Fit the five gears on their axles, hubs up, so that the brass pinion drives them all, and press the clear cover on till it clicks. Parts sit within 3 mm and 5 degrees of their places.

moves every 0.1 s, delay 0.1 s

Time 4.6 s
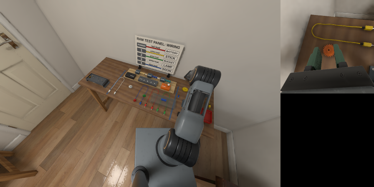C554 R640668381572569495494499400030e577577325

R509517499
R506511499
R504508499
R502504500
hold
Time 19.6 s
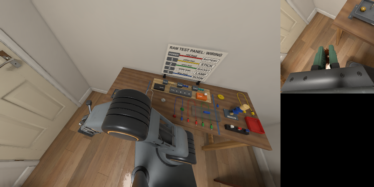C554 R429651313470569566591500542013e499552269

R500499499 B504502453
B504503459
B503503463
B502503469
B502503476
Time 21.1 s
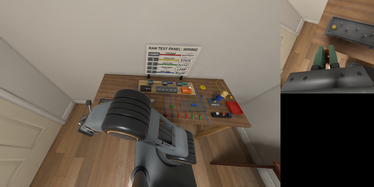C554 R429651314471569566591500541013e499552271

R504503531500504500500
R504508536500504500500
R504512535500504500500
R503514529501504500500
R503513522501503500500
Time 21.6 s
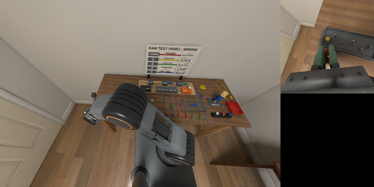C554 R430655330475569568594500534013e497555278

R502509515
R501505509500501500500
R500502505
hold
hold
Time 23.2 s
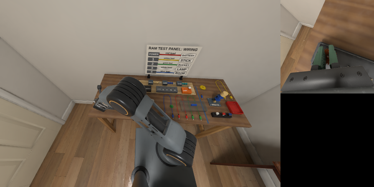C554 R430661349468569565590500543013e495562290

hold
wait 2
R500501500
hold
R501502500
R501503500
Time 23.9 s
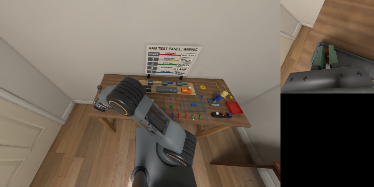C554 R430662349468569565590500543013e495562290

R501504500
R500505500
R500506499
R500506499
R501506499
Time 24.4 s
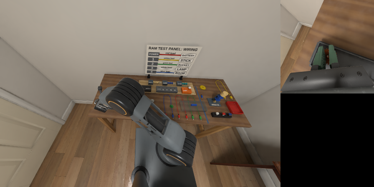C554 R430664349468569566590500543013e494564291

R501506500
R501505500
R501505499
R500505499
R500504499
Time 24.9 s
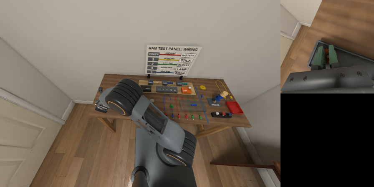C554 R430667349468569565590501543013e493565291

R501502499
R501501499
hold
hold
hold
R501500499500500499515
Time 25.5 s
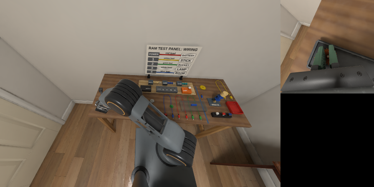C554 R430668349468569565590500543013e492566291

R501500499500500499508
hold
hold
R500500501
hold
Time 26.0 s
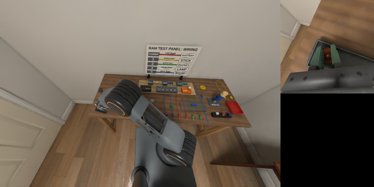C554 R431668349469569565590500543021e492566291

R500496500
R500488500
R504478501
R512468503500502500500
R526469507500505501500
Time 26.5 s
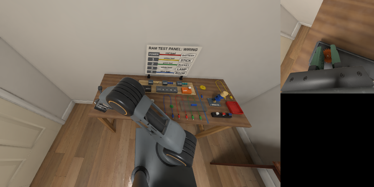C554 R432662349469569566590500543021e494563290

R542481512500508500500
R554493516500511500500
R557499516500512500500
R558500515500512500500
R558501516500513500500
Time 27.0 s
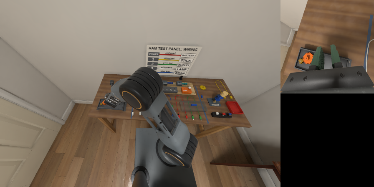C554 R455655356480569570596500528021e506553290

R558501516500514500500
R559501516500515499500
R558500515500515499500
R558501515500515500500
R559501514500515500500
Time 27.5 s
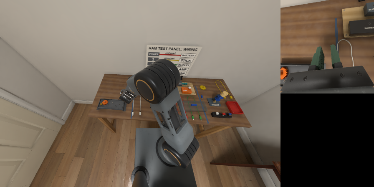C554 R485654364498569573600500503021e517548294

R559501514500515500500
R558500514500516500500
R558500513500517499500
R559500513500517499500
R559500512500516500500
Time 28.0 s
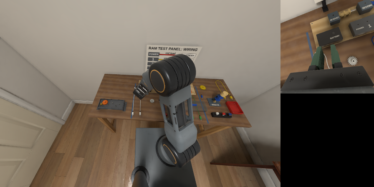C554 R516655371518569570597500475021e527547298

R559500511500516500500
R559500511500516499500
R559500511500516499500
R559500510500516500500
R559500509500516500500
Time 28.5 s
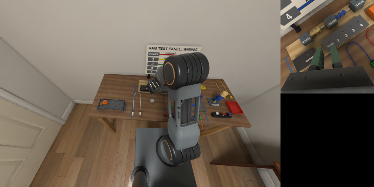C554 R546655377537569562586500449021e537547303

R559500509500516499500
R559500510500515499500
R559500509500515500500
R559499508500514500500
R558499508500514499500
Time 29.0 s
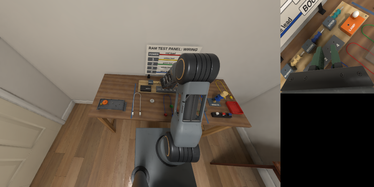C554 R577655382552569550569500427021e548550308

R558500508500513499500
R558500508500512500500
R558499508500512500500
R558499508500512499500
R558500508500511499500
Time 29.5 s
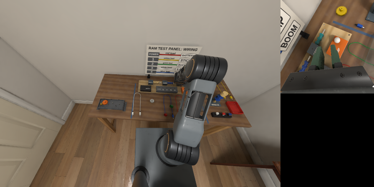C554 R607655386562569536551500414021e560555313

R558500508500510500500
R558500508501510500500
R557501509501510500500
R555506508500509499500
R550515508500507499500
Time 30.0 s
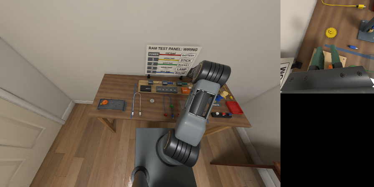C554 R637655390568569525534500406021e574565318

R541523507500506500500
R529527505500504500500
R518523504
R511517503500501499500
R506510502
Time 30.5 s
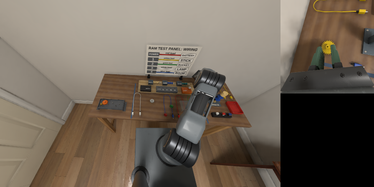C554 R654667393570569519526500404021e584581323

hold
hold
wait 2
R503504501500500500508
R506509502
R509514503
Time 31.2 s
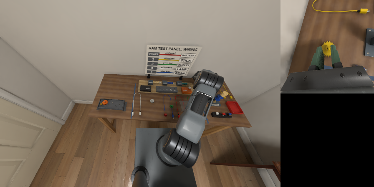C554 R655669393570569518526500403021e585585324

R510514503
R509514503
R508511502
R506508501
R504505501
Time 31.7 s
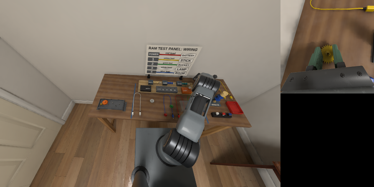C554 R660676395570569518526499403029e588593326

hold
hold
hold
R500500500500500500471
R500500500
hold
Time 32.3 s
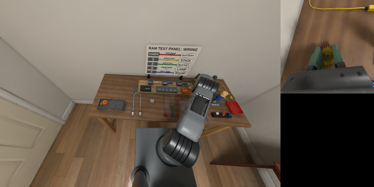C554 R661677395570569518526500403029e588595326

hold
hold
hold
R500498500
R500492500
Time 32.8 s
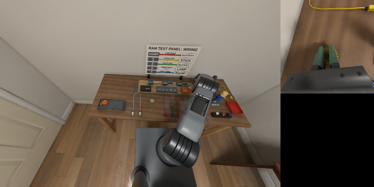C554 R661677395570569518526499403013e588595326

R500482500
R500468500
R498456499
R488451497500499500500
R476454496500497500500
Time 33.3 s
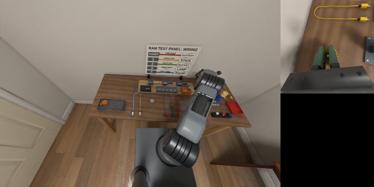C554 R660662395570569519526500403013e587586324

R460470494500496500500
R449486492500495501500
R443497491500494501500
R442500491500493500500
R441502491500492500500
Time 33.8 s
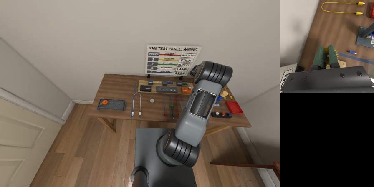C554 R637651391568569525534500406013e575566318

R441502491499491501500
R441502491499491501500
R441501491500491500500
R441501491500491500500
R441501491500490501500
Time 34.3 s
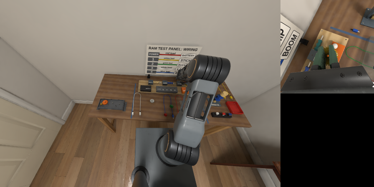C554 R606651386564568536549500413013e562555312

R441502492500489501500
R441502492500488500500
R441502492500488500500
R441501491500488500500
R441501491499487501500
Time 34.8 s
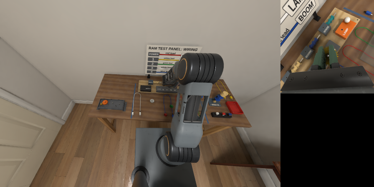C554 R576651381555568548565500424013e549549306

R441501491499486501500
R440501492500486500500
R440501492500486500500
R440501491500485501500
R440501491500485501500
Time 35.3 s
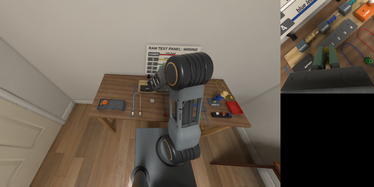C554 R546651376542569559582500442013e538546301

R439501491500485500500
R439501491500485500500
R439501491500484501500
R440501491499485501500
R440501491499485500500
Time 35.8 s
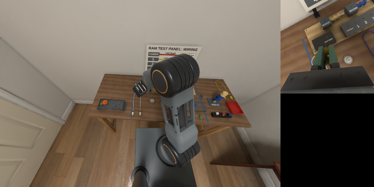C554 R515651371525569569594500466013e528546296

R439500491500485500500
R439500490500486501500
R439500490500486501500
R439501490500486500500
R440500490500487500500
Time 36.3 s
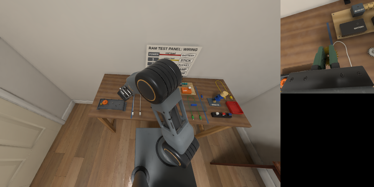C554 R484651365507569572600500490013e517548293

R440500490500488500500
R441500490500489501500
R441500490500489501500
R443500490500489500500
R448500490500491500500
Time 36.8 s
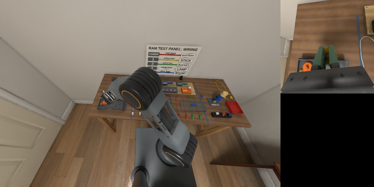C554 R453651360492569572599500511013e506553291

R455500492500493500500
R465499494500494501500
R474499496500495501500
R486499497
R495500499
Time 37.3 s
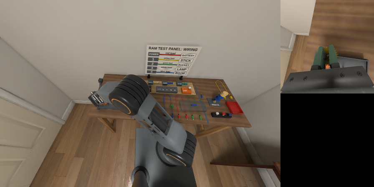C554 R434651356484569571598500522013e498559290

hold
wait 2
B499500499
B491500494
B477500485
B461501475
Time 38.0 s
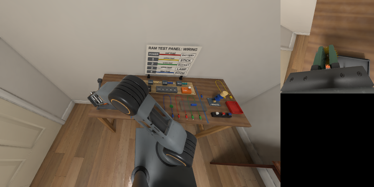C554 R433651356484569571598500522013e497560289

R501499499 B449501468
B444502464
B446502465
B453501469
B465501480
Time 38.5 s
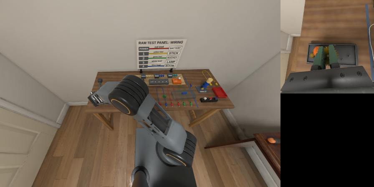C554 R434651356484569571598500522013e497560290

B481500489
R499500501
R499501501
hold
hold
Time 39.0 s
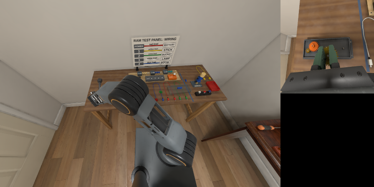C554 R433651356484569571598500522013e497560289

hold
R501504499
R501508498500499500500
R501515498
R501518499500499500500
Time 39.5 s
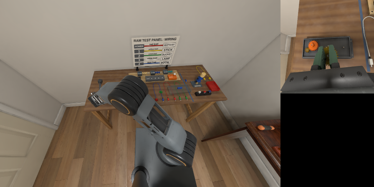C554 R434653356484569571597500522013e497560290

R500516499
R500511499500499500500
hold
hold
hold
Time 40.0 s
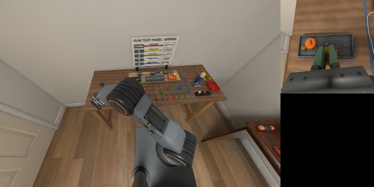C554 R434659355483569571597500524013e494564291

R499500506500502500500
R498501512500503500500
R496501517500505500500
R496501518500505500500
R496502516500504500500
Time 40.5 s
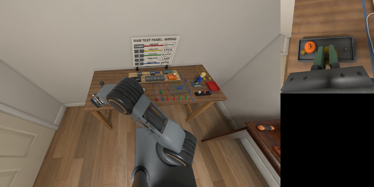C554 R433660359486569571598500520013e493566293

R497503513500503500500
R498503507
R499503503
R500502500
hold
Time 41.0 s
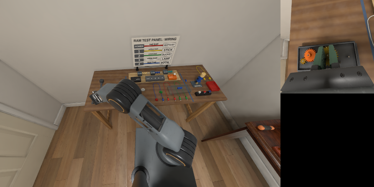C554 R431661365489569572599500515013e491570296

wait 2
R500500500
R500501500
R500502500
R500503500
R500503500
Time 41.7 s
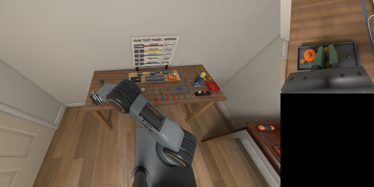C554 R431662365489569572599500515013e491571296

R500504500
R500505500
R500506500
R500505500
R500505500
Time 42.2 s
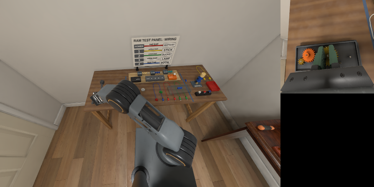C554 R431664365489569572599500515013e490572296

R500505500
R500506500
R500505500
R500504500
R500503500
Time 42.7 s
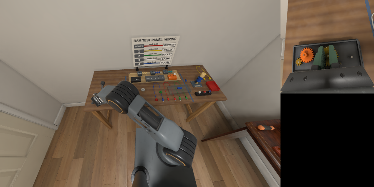C554 R431667365489569572599500515013e489574297

R500503500
hold
hold
R500502500500500500514
R500502500500500500508
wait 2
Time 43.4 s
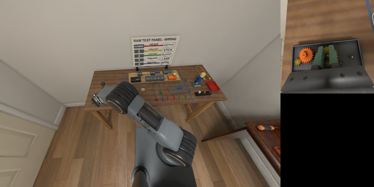C554 R431668365489568572599500515013e489574297

hold
hold
R501497500
R501491500
R503479501500501500500
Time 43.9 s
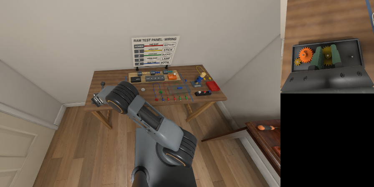C554 R431668364489569572599500515021e489574297

R509469501
R522469502500503500500
R539479504499505500500
R551490506499507500500
R555497506500508500500
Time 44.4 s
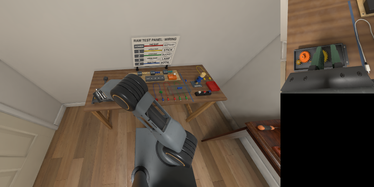C554 R443655366493569572599500510021e497563295

R556500506500509500500
R556501506500509500500
R556500506500510499500
R556501505500510499500
R556501505500511500500
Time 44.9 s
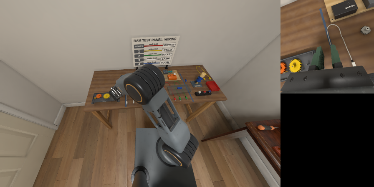C554 R472655369504569572600500494021e508555296

R557501506500511500500
R556500506500512500500
R556500505499512500500
R556500505499512499500
R556500505500513499500
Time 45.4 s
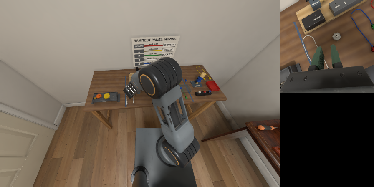C554 R501655372518570569597501474021e519550298

R556500505500513500500
R556500505500513500500
R556502504500513500500
R555504504500513499500
R552511504500513499500
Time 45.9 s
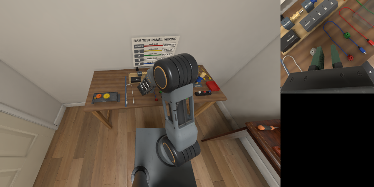C554 R530655375533570563588501453021e530548301

R546519504500511500500
R535525503500509500500
R525526502500507500500
R516522501500504500500
R511515501500502500500
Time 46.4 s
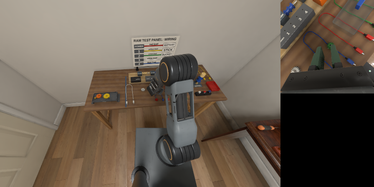C554 R549666376544570556579500439021e536553311

R506508501500501499500
hold
R500501500
hold
hold
R502504502500500500508
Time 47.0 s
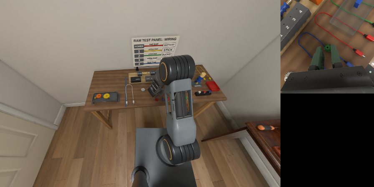C554 R552669377545570556578500438021e537556315

R504509506
R506513509
R507514510
R507512509
R505510508
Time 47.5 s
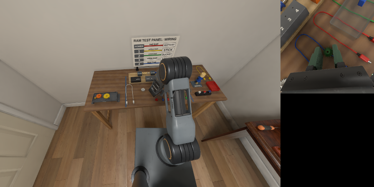C554 R554675380545570556578500438029e537560319

R503507505
R502505504
hold
hold
hold
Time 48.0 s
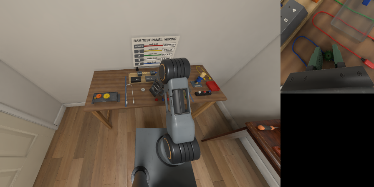C554 R556677382545570556578500438029e538564322

R500500500500500500471
hold
hold
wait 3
R500497500
R500490500
